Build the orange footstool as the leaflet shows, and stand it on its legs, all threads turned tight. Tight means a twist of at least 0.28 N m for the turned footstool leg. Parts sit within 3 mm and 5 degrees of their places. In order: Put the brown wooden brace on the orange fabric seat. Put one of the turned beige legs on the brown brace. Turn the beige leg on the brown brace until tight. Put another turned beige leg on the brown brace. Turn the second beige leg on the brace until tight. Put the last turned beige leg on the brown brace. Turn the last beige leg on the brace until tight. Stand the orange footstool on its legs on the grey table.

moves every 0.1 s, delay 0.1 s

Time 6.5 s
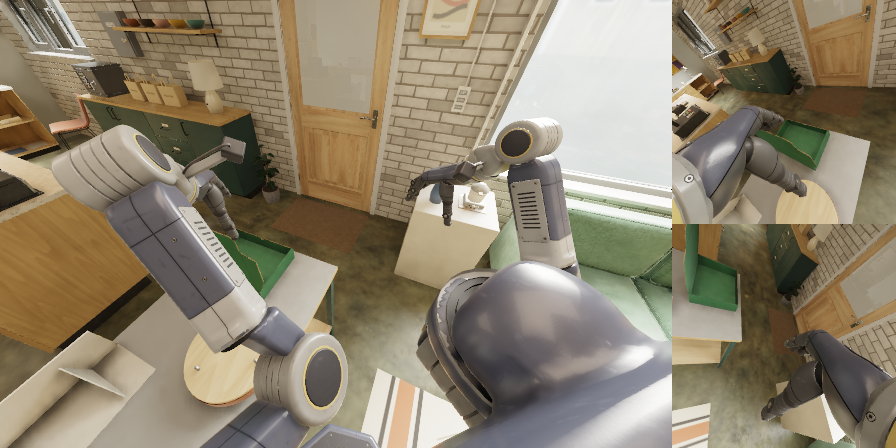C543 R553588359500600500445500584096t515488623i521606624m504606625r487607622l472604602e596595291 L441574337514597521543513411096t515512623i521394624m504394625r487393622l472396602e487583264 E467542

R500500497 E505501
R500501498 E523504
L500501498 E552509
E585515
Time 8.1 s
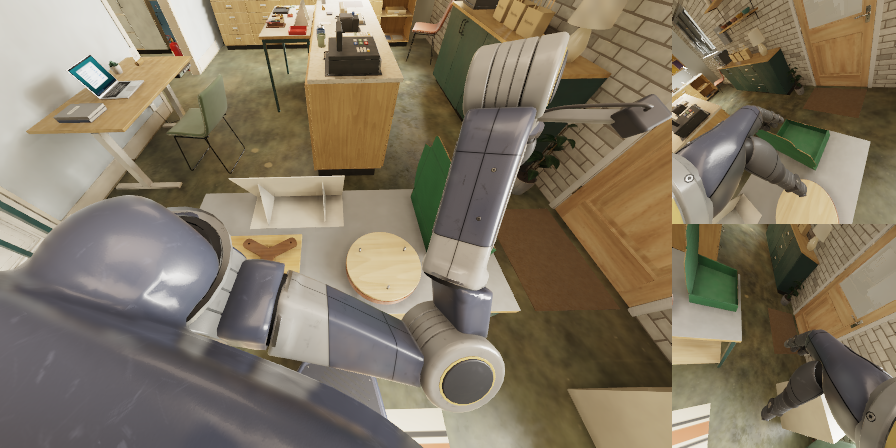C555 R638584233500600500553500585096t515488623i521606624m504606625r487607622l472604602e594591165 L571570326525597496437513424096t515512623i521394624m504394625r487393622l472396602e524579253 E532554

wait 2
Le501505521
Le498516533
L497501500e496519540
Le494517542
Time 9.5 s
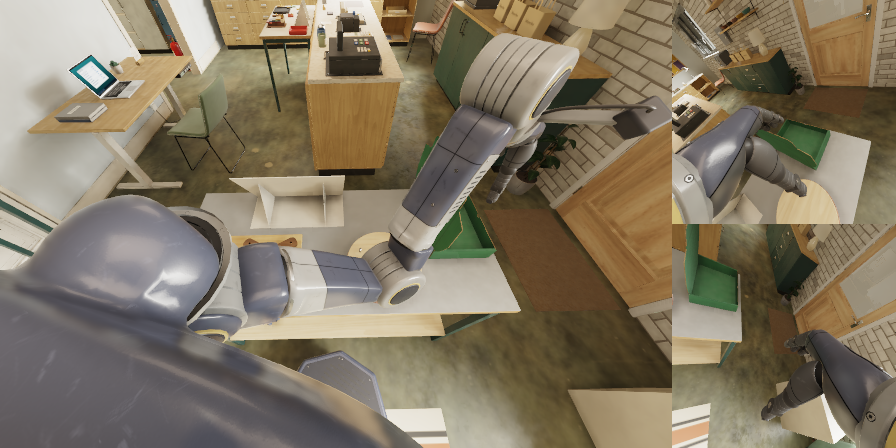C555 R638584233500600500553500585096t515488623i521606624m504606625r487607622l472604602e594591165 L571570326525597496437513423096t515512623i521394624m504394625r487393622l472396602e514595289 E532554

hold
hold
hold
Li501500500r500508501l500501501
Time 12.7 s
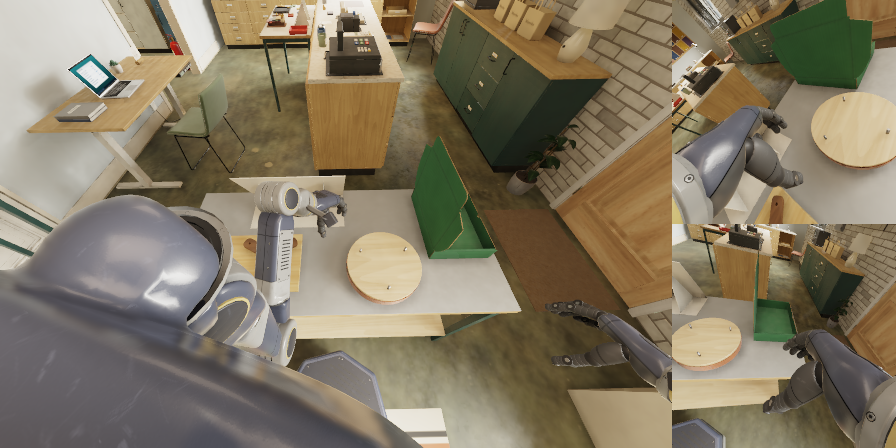C555 R603627272462590521537494593088t515496625i521598625m504599625r488599622l472598606e567626187 L487635345512599498443505418075t515498625i523408626m506409625r490460566l479461560e455633262 E532554

R482522516504497505500 L459533508500498502500
R482523515504497505500 L459533508500498502500
R482523515503498505500 L459532508500498502500
R482522515503498505500 L459531508501499502500
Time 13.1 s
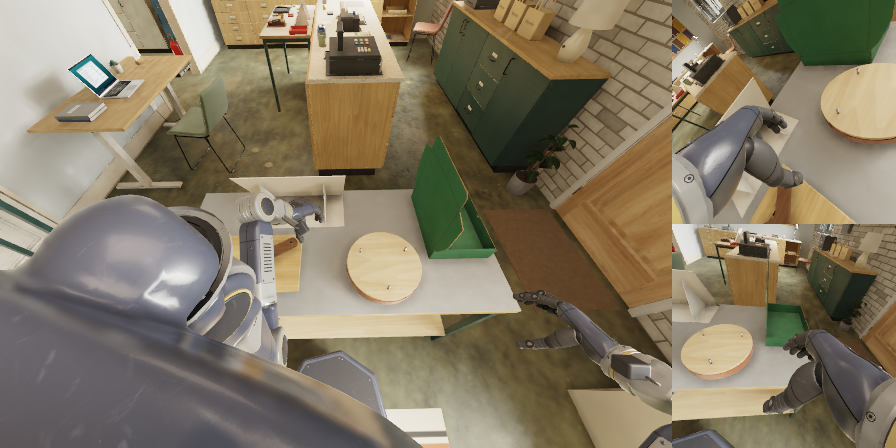C555 R596636280454585524534492594088t515496625i521598625m504599625r488599622l472598606e559630192 L469649349509600498446504416075t515498625i523408626m506409625r490460566l479461560e454633258 E532554

R482522514504497505500 L459531508501499502500
R481523514504497505500 L460532507500498502500
R481523514503498506500 L460532508500498503500
R482522514503498505500 L460531508
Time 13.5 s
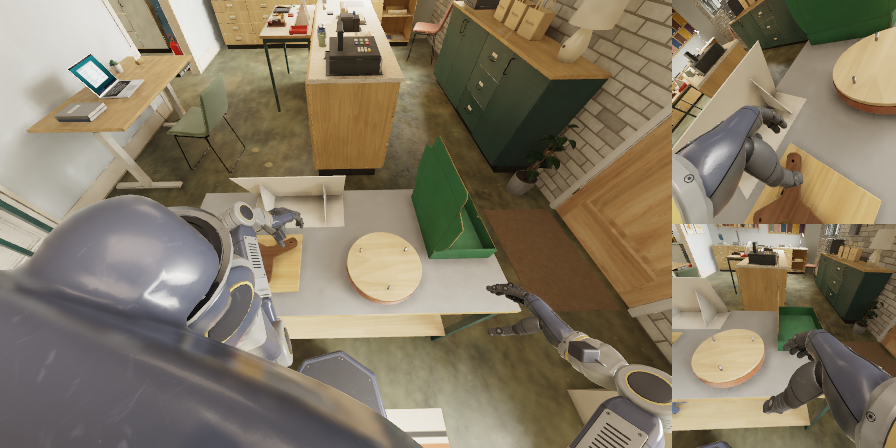C555 R588645288446580527531489594088t515496625i521598625m504599625r488599622l472598606e553632197 L451663353506600499447502415075t515498625i523408626m506409625r490460566l479461560e457633263 E532554

R482521513503498505500 L459531508501499502500
R483519511503498504500 L460531508501498503500
R486516508503498503500 L461530507500498503500
R488514506502498503500 L464527506500499502500
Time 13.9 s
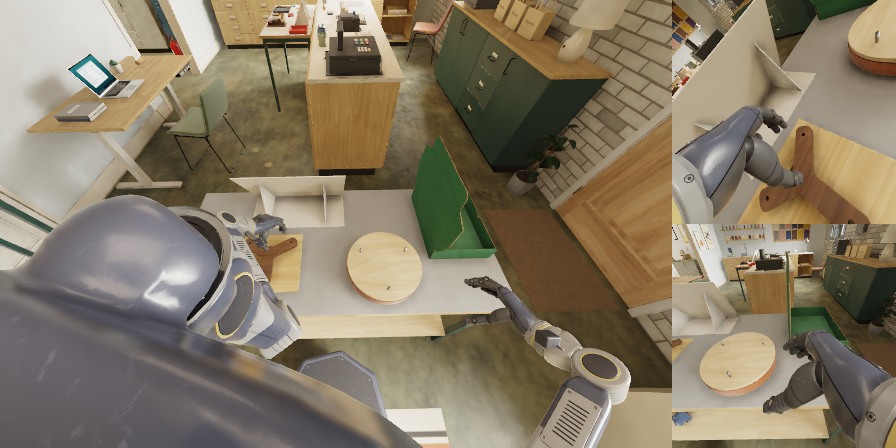C555 R582654295440574528529487595088t515496625i521598625m504599625r488599622l472598606e551632199 L433677357503600500449501414075t515498625i523408626m506409625r490460566l479461560e459632275 E532554

R490512504502499503500 L470523505501499502500
R492510503502499502500 L477518504
R492508502501499502500 L483513502500499502500
R494506499 L489508501
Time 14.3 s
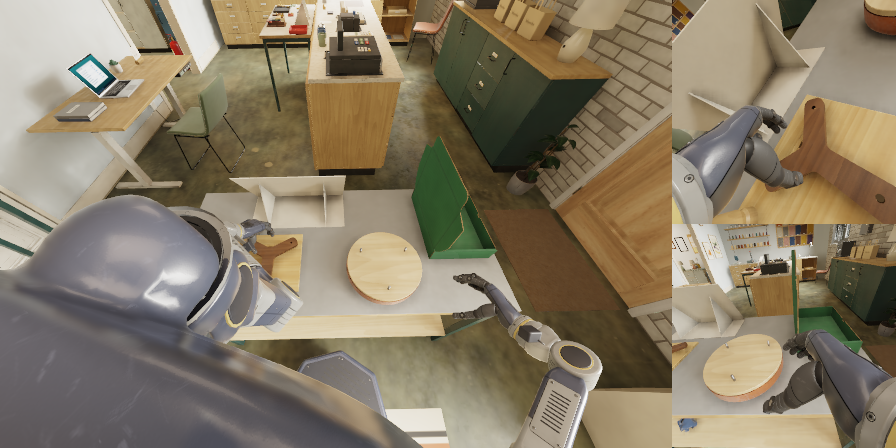C555 R579658299436571529527486595088t515496625i521598625m504599625r488599622l472598606e552632199 L421686360501600500450501413075t515498625i523408626m506409625r490460566l479461560e457630285 E532554

hold
hold
hold
hold
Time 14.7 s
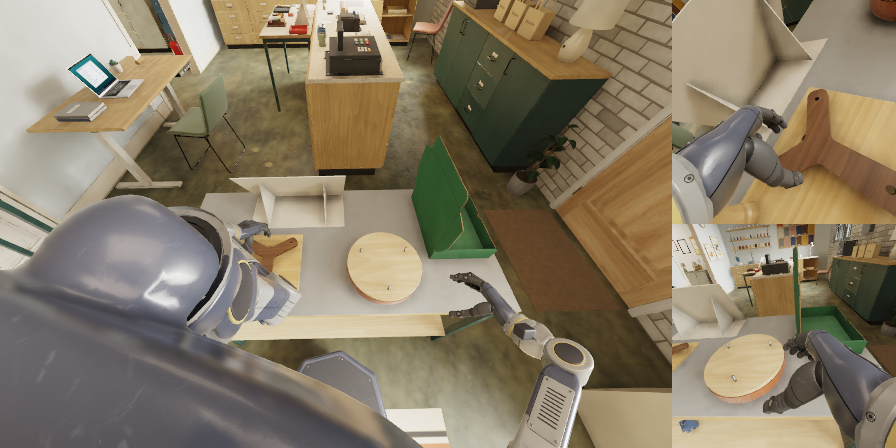C555 R578659300436571529527486595088t515496625i521598625m504599625r488599622l472598606e552632200 L419688361500600500450500413075t515498625i523408626m506409625r490460566l479461560e457630285 E532554

R497501496
L499501498
L499501497
hold
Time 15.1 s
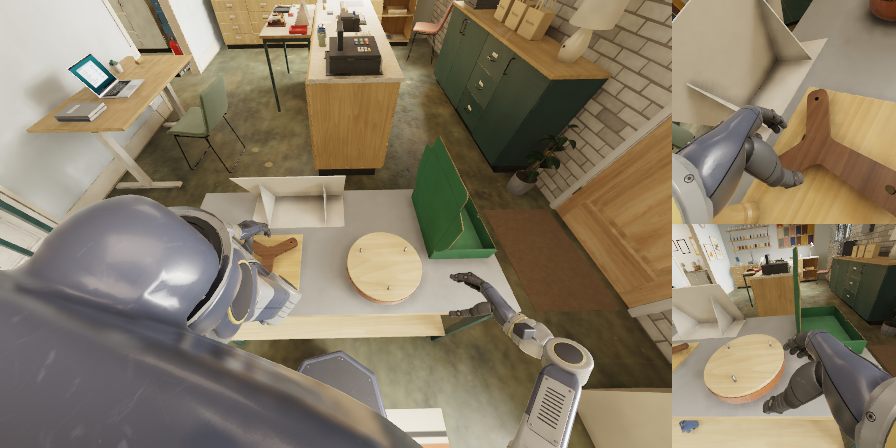C555 R578659300436571529527486595088t515496625i521598625m504599625r488599622l472598606e552632200 L419688360500600500451500413075t515498625i523408626m506409625r490460566l479461560e457630285 E532554

hold
hold
L498509495t500496500i500504500m500505500
L497518492500499500500e502498505
L497521492t500496500i500504500m500505500
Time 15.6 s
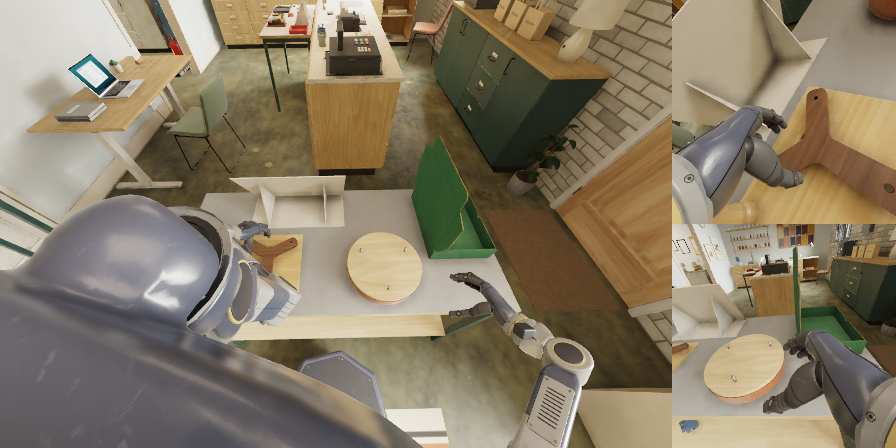C555 R578659300436571529527486595088t515496625i521598625m504599625r488599622l472598606e552632200 L419690359500600500451500413071t515496625i523410626m506411625r490460566l479461560e457630285 E532554

L498520495t500496500i500504500m500504500
L499517497t500496500i500504500
L500513499
L499509498t500497500m500503500
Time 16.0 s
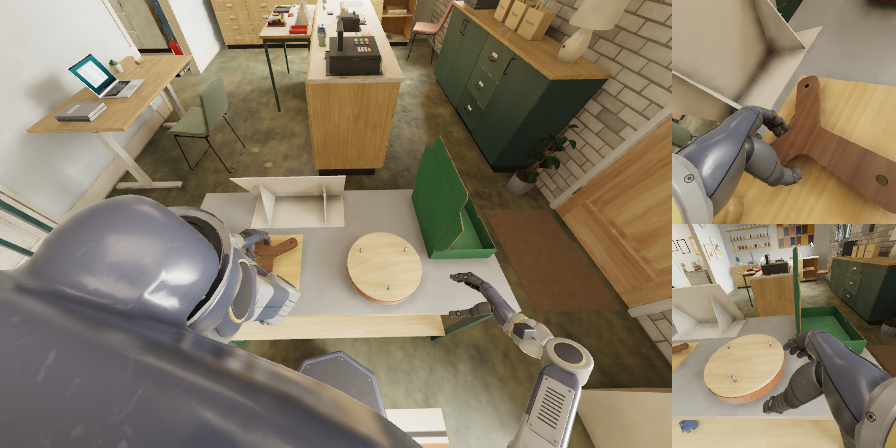C555 R578659300436571529527486595088t515496625i521598625m504599625r488599622l472598606e552632200 L418697358501600501451501413061t515492625i524416625m506416625r490460566l479461560e456630286 E532554

Lt500490499i499504500m500506499r500500498l500499498
Lt501483499i499508500m500508499r500500497l500500497
Lt500502500i500501500m501498500r500500501l500500501
L499508496t500502500i500504500m501499500r500500502l500500502
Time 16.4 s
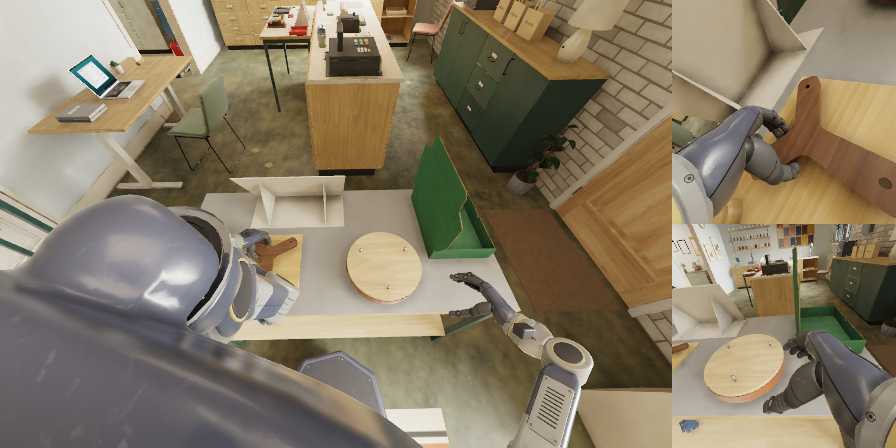C555 R578659300436571529527486595088t515496625i521598625m504599625r488599622l472598606e551632200 L418698359501600502451502413046t516480624i524418625m506420625r490460564l479461558e456630287 E532554

Li500512500
Lt500501500
hold
Li499512500
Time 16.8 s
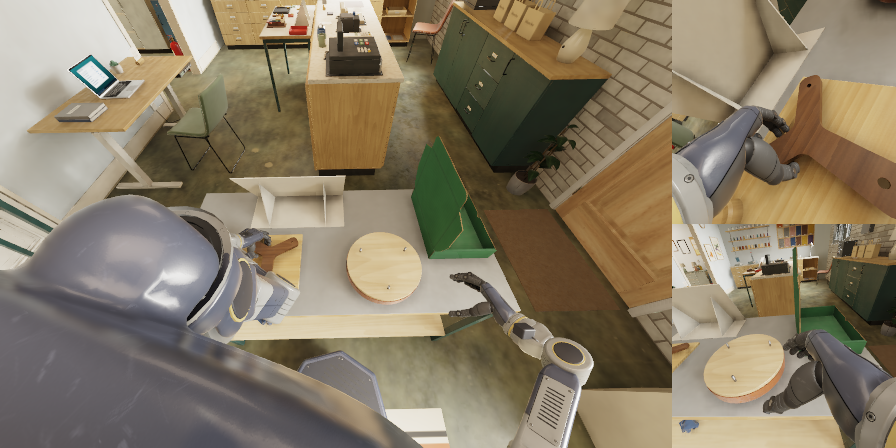C555 R578659300436571529527486595088t515496625i521598625m504599625r488599622l472598606e551632200 L418698359501600502451503413051t515485624i525420625m507418625r490460566l479461560e456630287 E532554

Li499512500
Lt500496500i499502500m500502500
L498509493497500501500t501484498i498508499m499508499r500500498l500500498
Lt502471493i498516497m499514497r500500497
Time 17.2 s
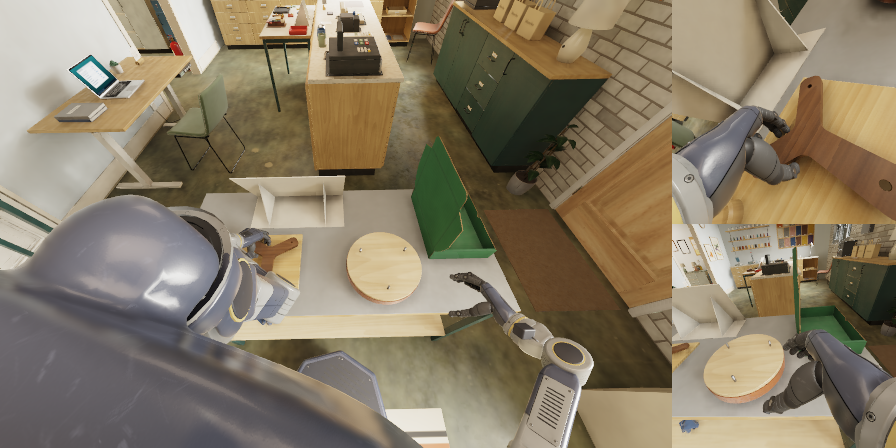C555 R578659300436571529527486595088t515496625i521598625m504599625r488599622l472598606e551632200 L418697359501600502452503413045t516480624i524419626m506421625r490460566l479461559e456630287 E532554

Lt503465488i498524495m499518495r500500497l501500497
Lt502470489m500518494r500500497
Lt502470489i498524495m500521494r500500497l501499498
Lr500500497l501500498
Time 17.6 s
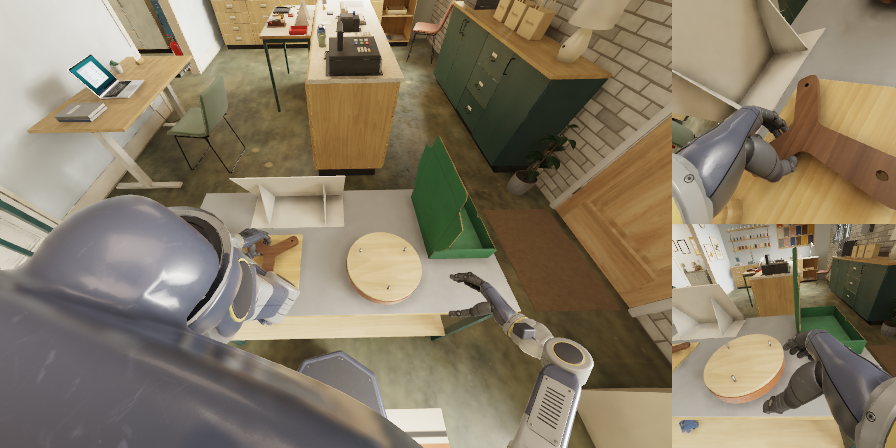C555 R578659300436571529527486595088t515496625i521598625m504599625r488599622l472598606e551632200 L418698359502600502452503412038t516475623i525422625m506422625r490460562l479460556e456630286 E532554

Lt502469488r500500497l500500498
Lr500500497l500500498
hold
L499507494r500499498l500499498
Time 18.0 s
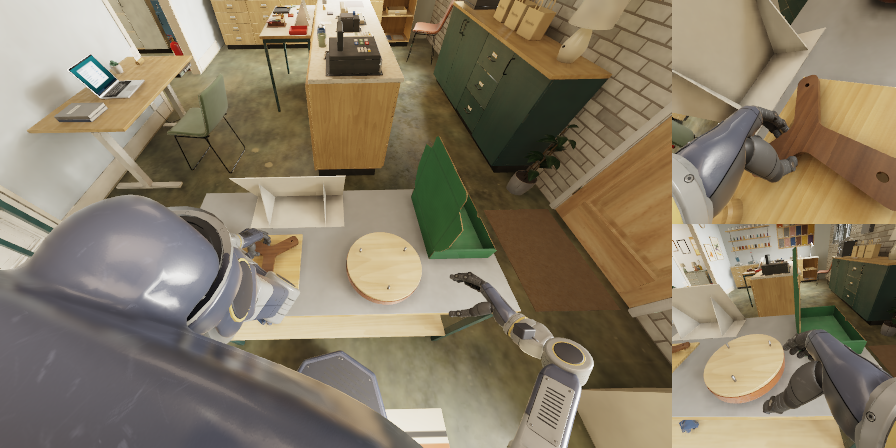C555 R578659300436571529527486595088t515496625i521598625m504599625r488599622l472598606e551632200 L418698359501600502452503412038t516475624i525422625m506422625r490460559l479460554e456630287 E532554

L499500494
L499490495
L500474498t502467488i497520496r499499499l500499499
L503462498
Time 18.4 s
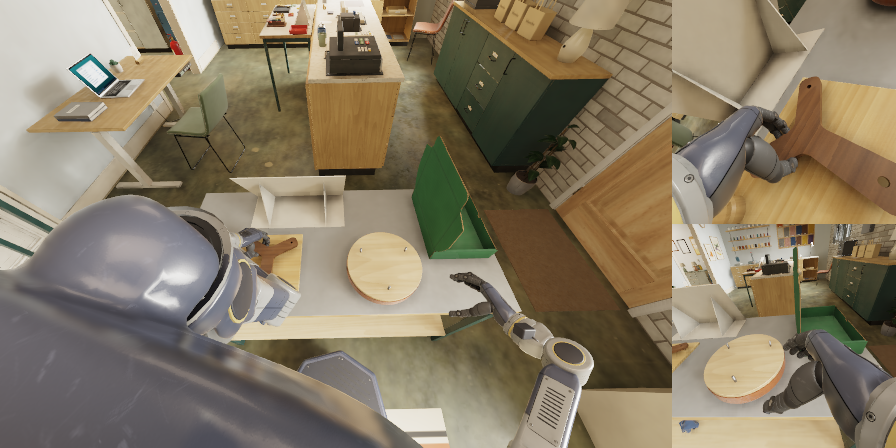C555 R578659300436571529527486595088t515496625i521598625m504599625r488599622l472598606e552632199 L418692358500600500452500412038t516477624i524424625m506424625r490459557l478459552e457630284 E532554

L515459496
L527463495t503465487m499517495r500499499l500500499
L538476493
L545489492
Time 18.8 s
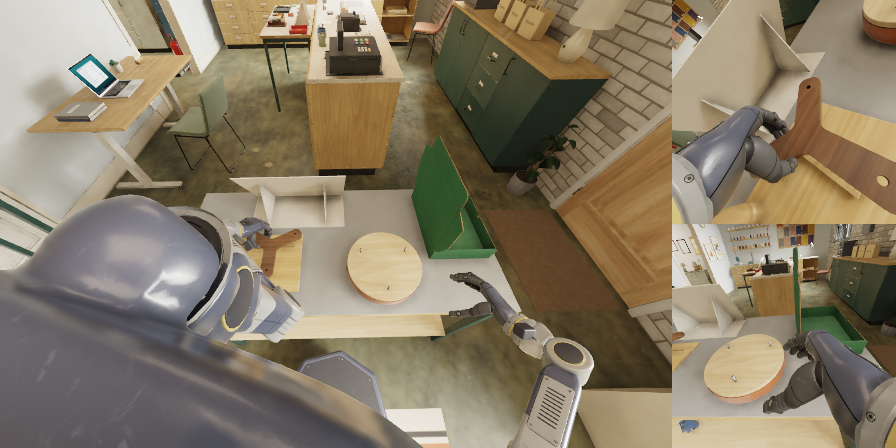C555 R578659300436571529527486595088t515496625i521598625m504599625r488599622l472598606e552632200 L429677356500600500452500413038t516477624i524424625m506424625r490458556l478458551e459632273 E532554

L548497492
L549500493
L549500493
L549500492
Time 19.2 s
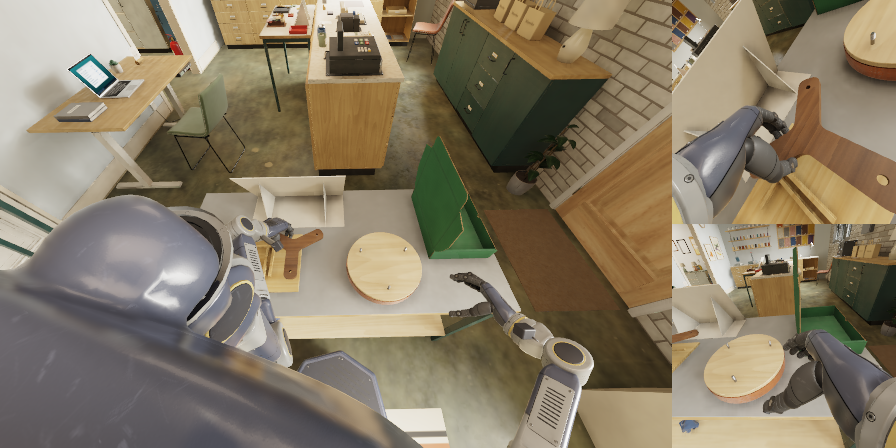C555 R578659300436571529527486595088t515496625i521598625m504599625r488599622l472598606e552632200 L451675354500600500451500413038t516477624i523424625m505424625r490458556l478458551e454633256 E532554

L548501492
L548500492
L549500493
L549500493
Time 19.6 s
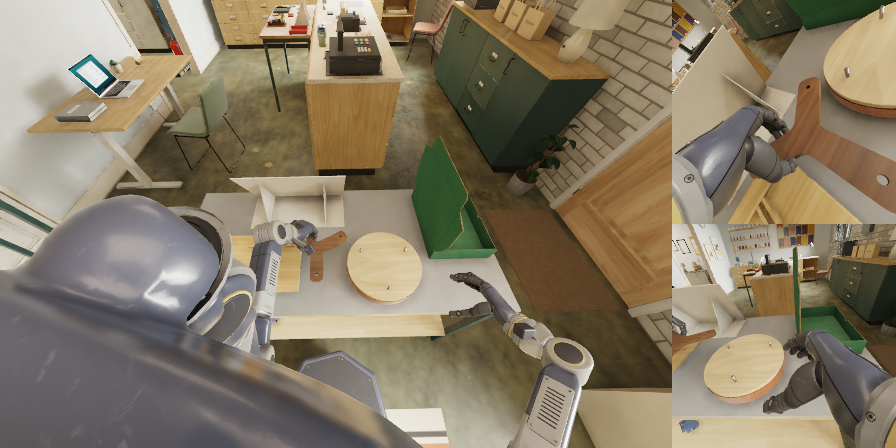C555 R578659300436571529527486595088t515496625i521598625m504599625r488599622l472598606e552632200 L474675351500600500451500413038t516477624i523424625m505424625r490458556l478458551e447632250 E532554

L548500492
L548500492
L548500493
L548499493t502466487r500499500
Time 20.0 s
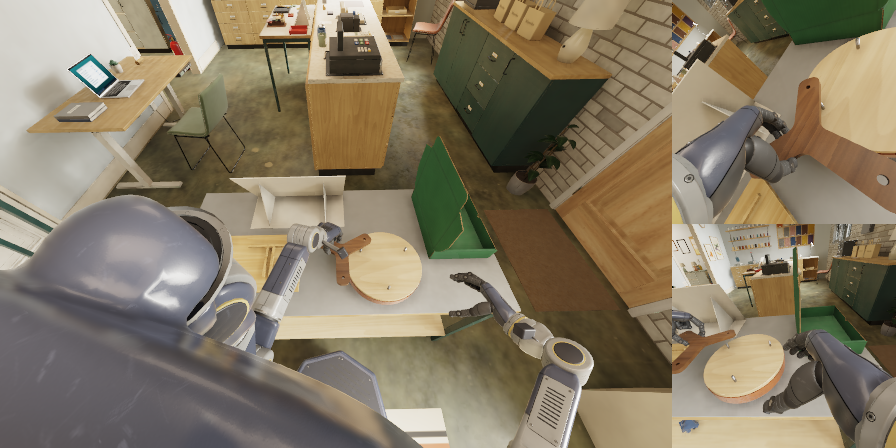C555 R578659300436571529527486595088t515496625i521598625m504599625r488599622l472598606e552632200 L496675348500600500451500413038t516477624i523424625m505424625r490458556l478458551e446632253 E532554

L549499492
L548500492
L547500493
L544501493500500499500
